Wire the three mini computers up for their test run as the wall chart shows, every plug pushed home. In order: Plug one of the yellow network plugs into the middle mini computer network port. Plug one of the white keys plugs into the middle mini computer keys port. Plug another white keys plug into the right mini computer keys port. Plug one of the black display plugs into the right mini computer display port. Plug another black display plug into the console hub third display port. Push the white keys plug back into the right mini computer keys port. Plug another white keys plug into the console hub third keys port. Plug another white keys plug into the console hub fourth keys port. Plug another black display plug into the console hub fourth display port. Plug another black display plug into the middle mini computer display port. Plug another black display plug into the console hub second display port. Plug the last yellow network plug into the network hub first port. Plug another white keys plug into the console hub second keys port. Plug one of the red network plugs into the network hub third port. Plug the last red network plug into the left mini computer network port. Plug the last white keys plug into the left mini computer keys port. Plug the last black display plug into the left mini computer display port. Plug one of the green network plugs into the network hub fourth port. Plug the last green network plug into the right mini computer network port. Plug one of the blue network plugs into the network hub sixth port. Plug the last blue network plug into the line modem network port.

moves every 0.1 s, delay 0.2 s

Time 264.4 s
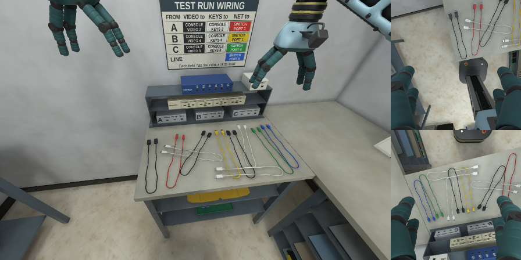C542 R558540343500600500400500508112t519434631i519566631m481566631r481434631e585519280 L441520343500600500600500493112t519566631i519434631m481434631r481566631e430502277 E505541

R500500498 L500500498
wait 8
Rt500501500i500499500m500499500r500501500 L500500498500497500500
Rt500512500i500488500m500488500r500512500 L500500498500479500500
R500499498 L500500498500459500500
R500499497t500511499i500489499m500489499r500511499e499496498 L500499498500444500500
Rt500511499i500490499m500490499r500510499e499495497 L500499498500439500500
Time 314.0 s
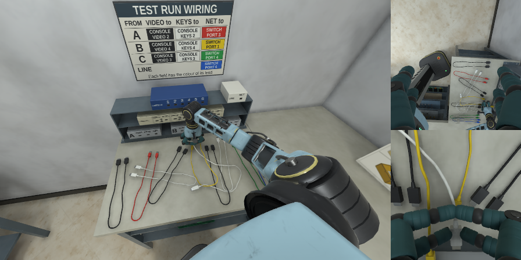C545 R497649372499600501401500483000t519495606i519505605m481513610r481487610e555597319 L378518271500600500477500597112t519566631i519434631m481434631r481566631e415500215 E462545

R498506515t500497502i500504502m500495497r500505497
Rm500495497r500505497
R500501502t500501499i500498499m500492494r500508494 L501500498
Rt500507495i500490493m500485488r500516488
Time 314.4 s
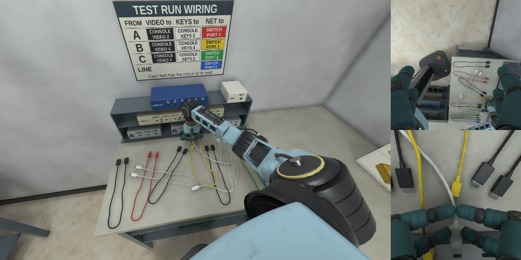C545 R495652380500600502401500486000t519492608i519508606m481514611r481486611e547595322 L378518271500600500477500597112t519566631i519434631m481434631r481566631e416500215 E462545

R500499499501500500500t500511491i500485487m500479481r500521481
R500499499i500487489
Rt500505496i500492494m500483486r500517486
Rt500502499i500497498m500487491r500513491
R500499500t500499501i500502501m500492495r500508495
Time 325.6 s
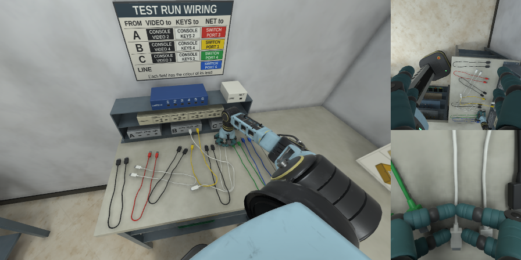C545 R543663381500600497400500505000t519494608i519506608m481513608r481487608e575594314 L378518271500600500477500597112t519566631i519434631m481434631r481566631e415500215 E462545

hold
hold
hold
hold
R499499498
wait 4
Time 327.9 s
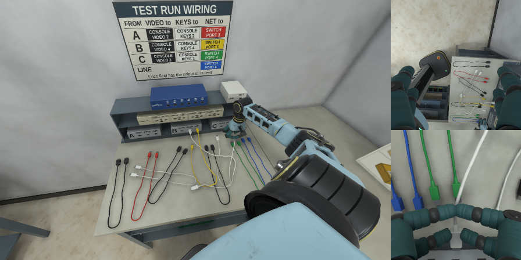C545 R554650385499600503401500486000t519494607i519505608m481513608r481487608e585585313 L378518271500600500477500597112t519566631i519434631m481434631r481566631e415500215 E462545

R498503509
hold
hold
hold
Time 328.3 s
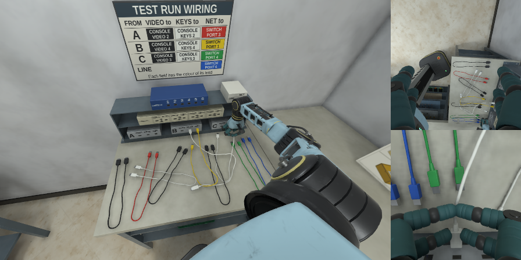C545 R554652391500600503401500485000t519494607i519505608m481513608r481487608e579587316 L378518271500600500477500597112t519566631i519434631m481434631r481566631e415500215 E462545

hold
hold
hold
hold
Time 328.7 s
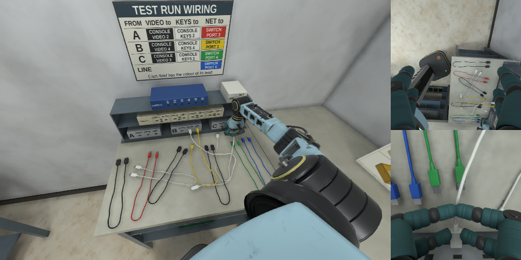C545 R554652391500600503401500485000t519494607i519505608m481513608r481487608e579587317 L378518271500600500477500597112t519566631i519434631m481434631r481566631e415500215 E462545

R499499502500498500500
R498498506499497500500
R497498507
R498498507
R499498506
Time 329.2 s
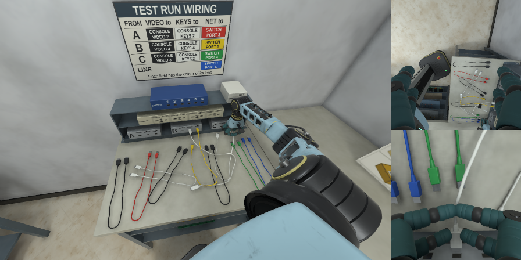C545 R554652392500600503401500484000t519494607i519505608m481513608r481487608e577587318 L378518271500600500477500597112t519566631i519434631m481434631r481566631e415500215 E462545

R499498506
R498498505
R498498506
R498498507
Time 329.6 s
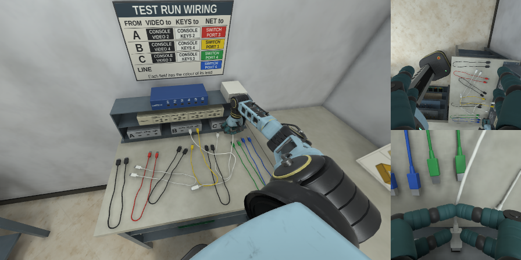C545 R553652394500600502402500483000t519494607i519505608m481513608r481487608e574587320 L378518271500600500477500597112t519566631i519434631m481434631r481566631e415500215 E462545

R498498509
R498499509
R498499509i500484485
R498500507
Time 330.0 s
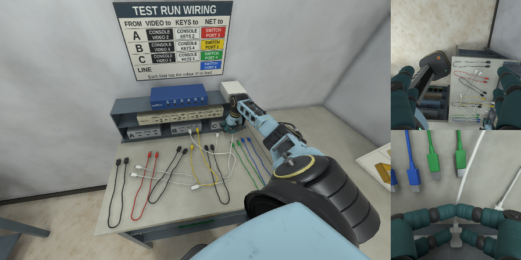C545 R553652397500600502402500483000t519494607i519505608m481513607r481487608e571587322 L378518271500600500477500597112t519566631i519434631m481434631r481566631e415500216 E462545

R499499505
R500499501
R500499498
R500500497
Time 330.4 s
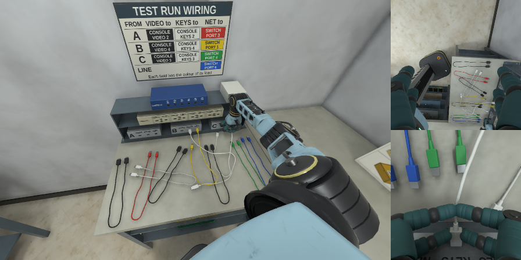C545 R552652399500600503401500483000t519494607i519505608m481513608r481487608e569586324 L378518271500600500477500597112t519566631i519434631m481434631r481566631e415500217 E462545

hold
hold
hold
hold
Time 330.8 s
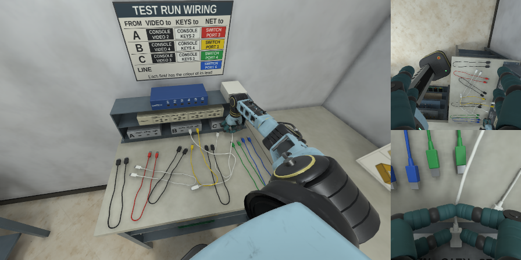C545 R553652397500600503401500483000t519494607i519505608m481513607r481487608e571587322 L378518271500600500477500597112t519566631i519434631m481434631r481566631e415500215 E462545

hold
Rt500508493i500486487m500485488r500516488
Rt500501497i500496494m500492494r500508494
Rt500491501i500508500m500502500r500499500
Rt500488502i500513501m500506501r500495501
Rt500489502i500513502r500495501
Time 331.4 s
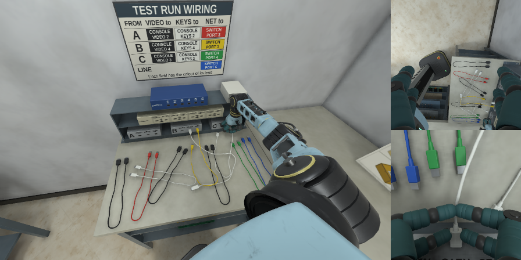C545 R553652397500600502401500483000t519493607i519506607m481513608r481486608e571586322 L378518271500600500477500597112t519566631i519434631m481434631r481566631e415500215 E462545

Ri500508501m500505501r500495501
Ri500503501m500502501r500498501
hold
R500495498m500499500r500501500
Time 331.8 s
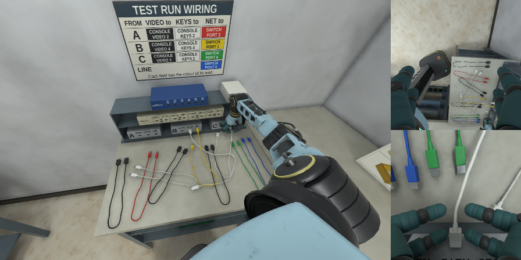C545 R553652397500600502402500483020t519481609i519518609m481519609r481481609e571586321 L378518271500600500477500597112t519566631i519434631m481434631r481566631e415500215 E462545

R500489497t500501500
R502485491t500496501i500504500m500504500r500496500
R504482482t500496500
R500484470t500496500
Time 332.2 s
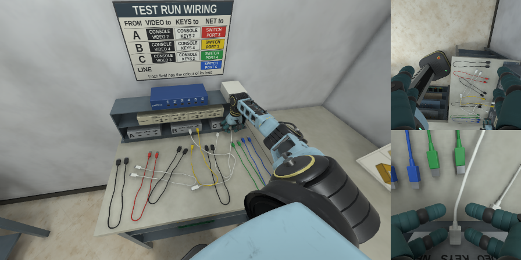C545 R553650396500600502402500483021t519481609i519519609m481519609r481481609e572586321 L378518271500600500477500597112t519566631i519434631m481434631r481566631e415500215 E462545

R491487460499501501500
R477494455498502501500
R461501455496503500500
R451507459495503500500
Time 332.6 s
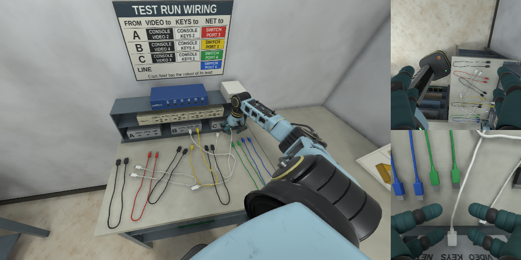C545 R551645387500600503401500483029t519477609i519522609m481523609r481477610e581585316 L378518271500600500477500597112t519566631i519434631m481434631r481566631e415500215 E462545

R448511463495503500500
R454513469496503500500
R461514474
R471515479
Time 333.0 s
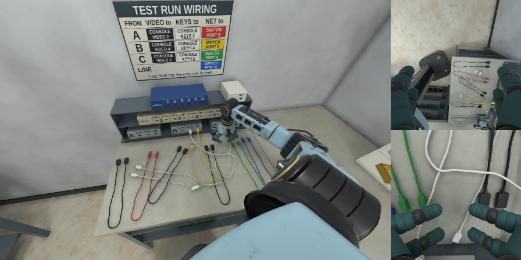C545 R536648373501600498401500487029t519477609i519523609m481523609r481477610e583588313 L378518271500600500477500597112t519566631i519434631m481434631r481566631e415500215 E462545

R480514485
R487510490
hold
hold
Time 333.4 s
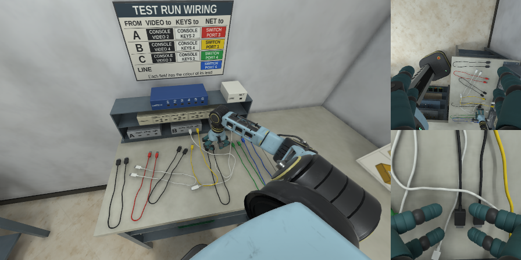C545 R527653367501600497401500488029t519477609i519523609m481523609r481477610e578593312 L378518271500600500477500597112t519566631i519434631m481434631r481566631e415500215 E462545

hold
hold
R501505505502501500500t500501500i500497499m500498499r500503499
R500510511503501501500t500506497i500491495m500491495r500509495
R499515514t500502499i500496498m500497498r500504498
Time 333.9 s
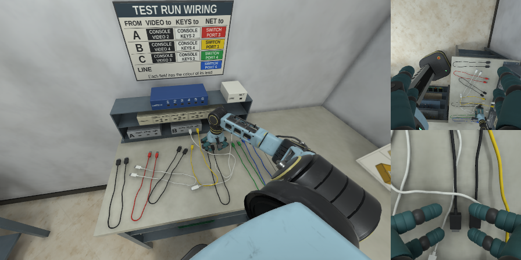C545 R525654366500600497401500488029t519477609i519523609m481523609r481477610e578594312 L378518271500600500477500597112t519566631i519434631m481434631r481566631e415500215 E462545

R499517514t500507497i500490495m500490495r500510495
R499517511t500501501i500499501m500499501r500501501
R499516507t500504499i500494498m500494498r500506498
R499511503t500499502i500505504m500504504r500495504
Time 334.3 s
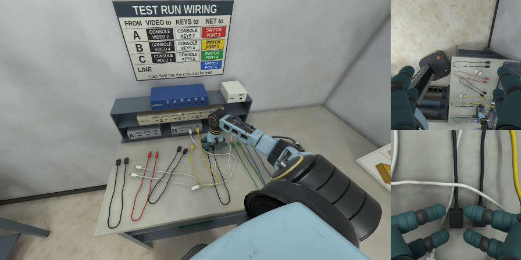C545 R525660371499600499401499489016t519482607i519514606m481515605r481485606e575595313 L378518271500600500477500597112t519566631i519434631m481434631r481566631e415500215 E462545

R500507500t500497502i500507503m500506503r500493503
R500506498t500496502i500509504m500508505r500491504
R500503496i500507503m500507504r500493503
R500501493i500504501m500505502r500496501
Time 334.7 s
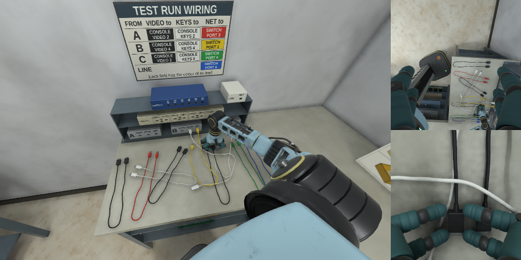C545 R525663373499600499401499489020t519481609i519517608m481518608r481482608e572597314 L378518271500600500477500597112t519566631i519434631m481434631r481566631e415500215 E462545

R501501488r500497502
R502501485t500499500r500498501
R502501484
R502501485r500499501
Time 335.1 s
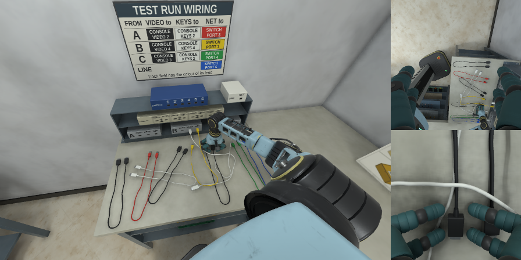C545 R525663371499600500401499489026t519480609i519522609m481522609r481478609e573597313 L378518271500600500477500597112t519566631i519434631m481434631r481566631e415500215 E462545

R502501487m500501501
R501501491498500499500r500500501
R500501495496500499500
Rt500502499i500496499m500497499r500503499
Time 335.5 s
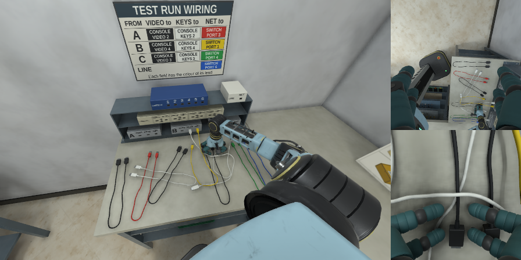C545 R525663367499600500401499489027t519479609i519522609m481522609r481478609e576596311 L378518271500600500477500597112t519566631i519434631m481434631r481566631e415500215 E462545

Rt500501500i500498500m500498500r500501500
Ri500499500
R501501498t500504501i500495500m500496501r500504501
Rt500505500m500496501
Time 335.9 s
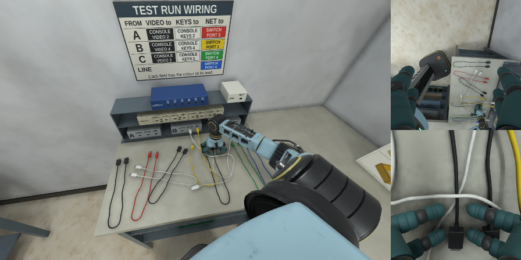C545 R525663366500600497401500489024t519480609i519520609m481521608r481480608e576597311 L378518271500600500477500597112t519566631i519434631m481434631r481566631e415500215 E462545

Rt500505500i500495500m500496501r500504501
Rt500501500i500499500
Rt500502498i500496498m500496498r500504498
Rt500505496i500492495m500492495r500508495
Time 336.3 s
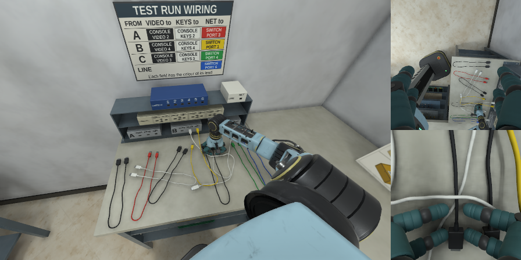C545 R525663366500600497401500489014t519485609i519516609m481517609r481483609e576597311 L378518271500600500477500597112t519566631i519434631m481434631r481566631e415500215 E462545

Rt500507496i500490494m500490494r500511494
Rr500510495
Rt500502500i500497499m500491496r500509496
Rt500495504i500507505m500498502r500501502
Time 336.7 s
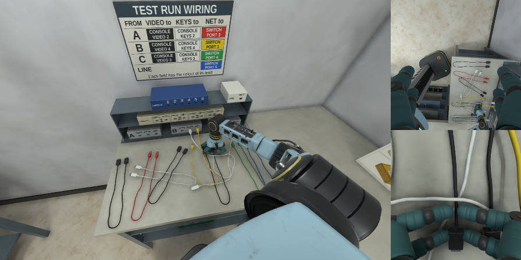C545 R525663366500600497401500489001t519490605i519508604m481516608r481485608e576597311 L378518271500600500477500597112t519566631i519434631m481434631r481566631e415500215 E462545

hold
Rm500497502r500502502
Rr500503501
R501500499
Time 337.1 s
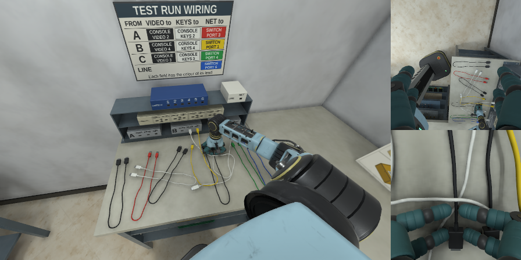C545 R525663366500600497401500489009t519487609i519512608m481516609r481484609e576597311 L378518271500600500477500597112t519566631i519434631m481434631r481566631e415500215 E462545

R501498499m500496500r500504500
R501495499
R501493499
R501492499m500495497r500505497
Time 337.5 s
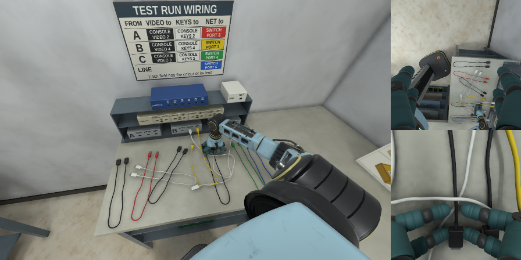C545 R525663366500600497401500489011t519486609i519514609m481516611r481484611e576596311 L378518271500600500477500597112t519566631i519434631m481434631r481566631e415500215 E462545

R500493498
Rm500494496r500506496
Rm500494496r500506496
Rm500494495r500506495
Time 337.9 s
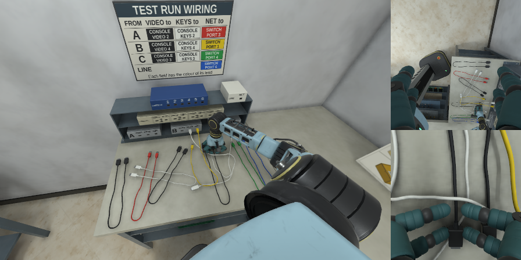C545 R525660366500600496401500489011t519486609i519514609m481516611r481484611e576596311 L378518271500600500477500597112t519566631i519434631m481434631r481566631e415500215 E462545

Rt500505500i500495500m500496497r500504497
Rm500497498r500503498
Rt500505500m500498498r500502498
Rt500505500i500495500
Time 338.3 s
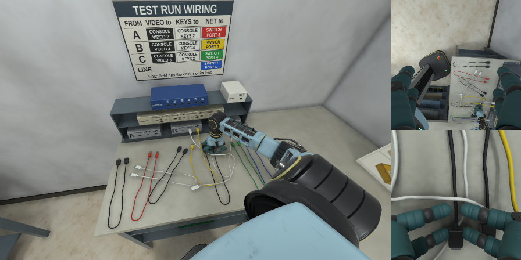C545 R525660366500600496401500489004t519490609i519511609m481516611r481484611e576596311 L378518271500600500477500597112t519566631i519434631m481434631r481566631e415500215 E462545

Rt500505500i500495500
Rt500502500i500498500m500498498r500502498
Rt500503497i500495496m500491495r500509495
Rt500508493i500488490m500484489r500516489
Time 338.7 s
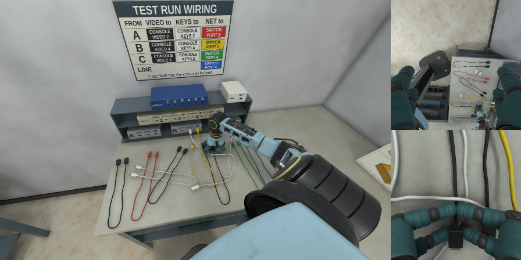C545 R525660366500600496401500489000t519494610i519507609m481516610r481483610e576596311 L378518271500600500477500597112t519566631i519434631m481434631r481566631e415500215 E462545

Rt500511489i500483484m500479483r500521483
hold
Rt500511490
hold
hold
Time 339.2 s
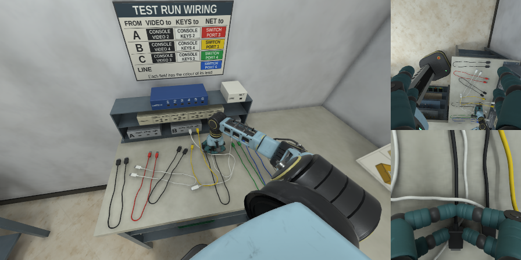C545 R525660366500600496401500489000t519495608i519506608m481515610r481485609e576596311 L378518271500600500477500597112t519566631i519434631m481434631r481566631e415500215 E462545

R502493500
R504487501
R510479504
R516475508501499500500
R528475514503497500500
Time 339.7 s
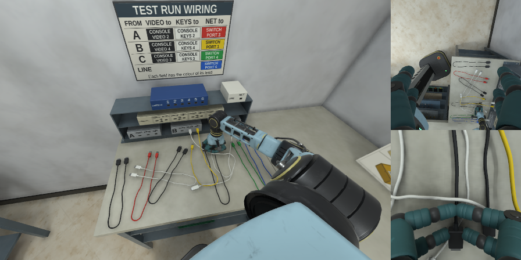C545 R526658366500600496401500489000t519495608i519506608m481515610r481485609e577595312 L378518271500600500477500597112t519566631i519434631m481434631r481566631e415500215 E462545

R537478521504495501500
R541484528505494501500
R537490534504495501500
R524499535503496500500
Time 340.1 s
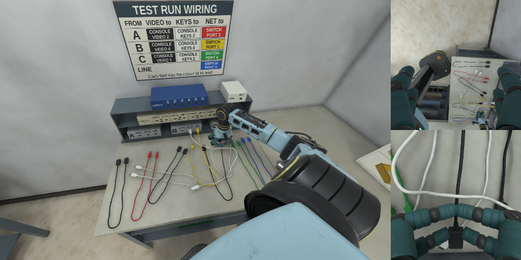C545 R536650372500600500401500485000t519495608i519506608m481515610r481485609e583589312 L378518271501600500477500597112t519566631i519434631m481434631r481566631e415500215 E462545

R511505534
R501509528
R497508521
R497505512
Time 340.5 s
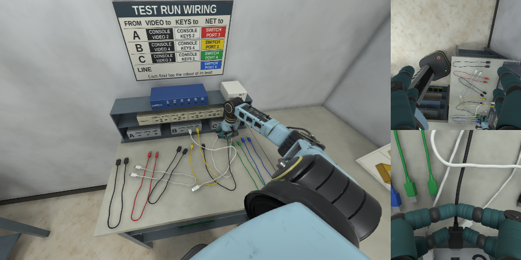C545 R543650384499600502402499481000t519495608i519506608m481515610r481485609e581587315 L378518271500600500477500597112t519566631i519434631m481434631r481566631e415500215 E462545

hold
hold
hold
hold
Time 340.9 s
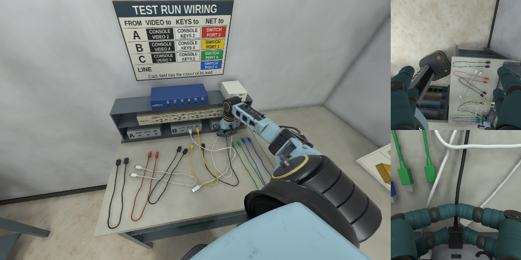C545 R543652389499600503402500481000t519495608i519506608m481514610r481485609e575588318 L378518271500600500477500597112t519566631i519434631m481434631r481566631e415500215 E462545

hold
R499498502
R498498504
R498498506
R498499506
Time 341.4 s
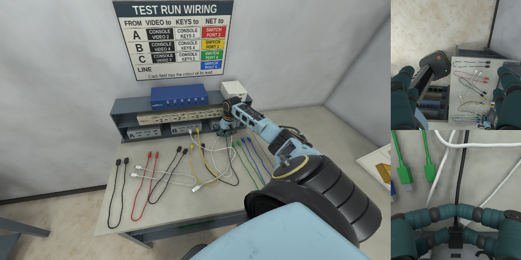C545 R543652390499600503402500481000t519495608i519506608m481514610r481485609e574589318 L378518271500600500477500597112t519566631i519434631m481434631r481566631e415500215 E462545

R498498506
R499499506
R499498506
R499498506
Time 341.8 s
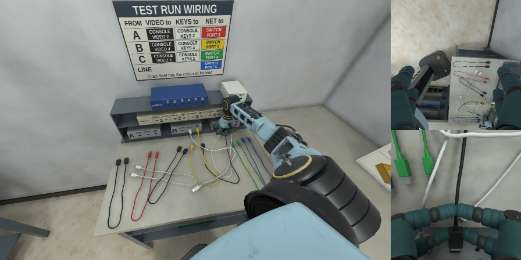C545 R542652392499600503402500481000t519495608i519506608m481514610r481485609e572588320 L378518271500600500477500597112t519566631i519434631m481434631r481566631e415500215 E462545

R499497507
R498498509
R498499509
R498499509
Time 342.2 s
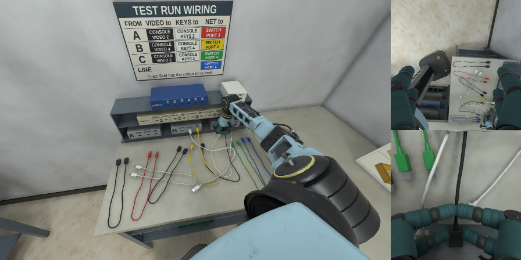C545 R542652394499600503402500481000t519495608i519506608m481515610r481485609e569588322 L378518271500600500477500597112t519566631i519434631m481434631r481566631e415500216 E462545

R499499507
R499498505
R500499501
R500499498
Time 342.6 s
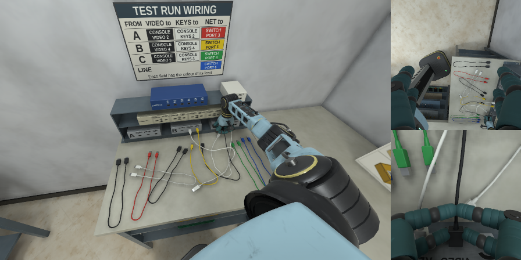C545 R541652396499600503402500481000t519495608i519506608m481515610r481485609e567588323 L378518271500600500477500597112t519566631i519434631m481434631r481566631e415500216 E462545

R501499498
R500498498
hold
hold
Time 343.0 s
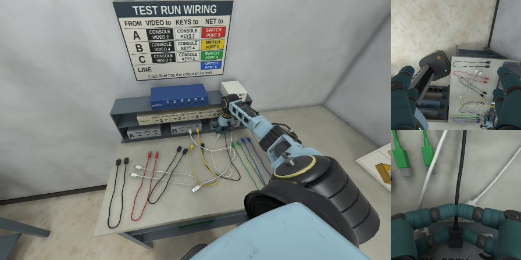C545 R542652395499600503402500481000t519495608i519506608m481514610r481485609e569588321 L378518271500600500477500597112t519566631i519434631m481434631r481566631e415500215 E462545

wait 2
Rt500505494i500490490m500485488r500515488
Rt500494499i500503498m500496496r500504496
Rt500489500i500513501m500505499r500496499
Rt500488501i500515502m500506499r500495499
Rt500490501m500506499r500495499
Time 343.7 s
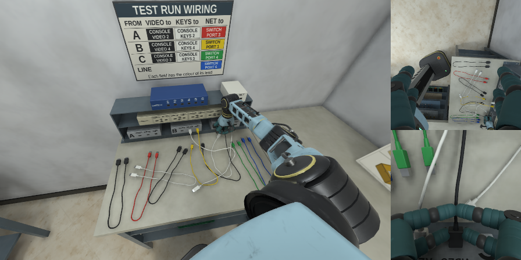C545 R542652395499600503402500481000t519492607i519507607m481515610r481484610e569588321 L378518271500600500477500597112t519566631i519434631m481434631r481566631e415500215 E462545

R500499498t500495501i500505501m500503500r500497500
Rm500501500r500499500
R500498498m500499500
R501493497
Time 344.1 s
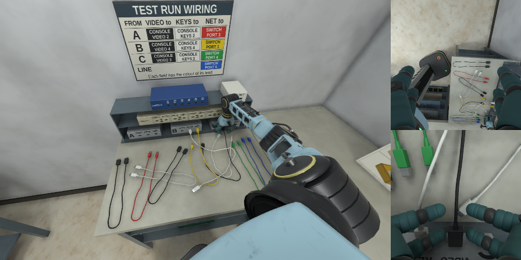C545 R542652395499600503402500481024t519480609i519520609m481521609r481479609e569588321 L378518271500600500477500597112t519566631i519434631m481434631r481566631e415500215 E462545

R501487494t500499500i500501500m500501500r500499500
R503483485
R502482475t500499500
R492487466499502500500
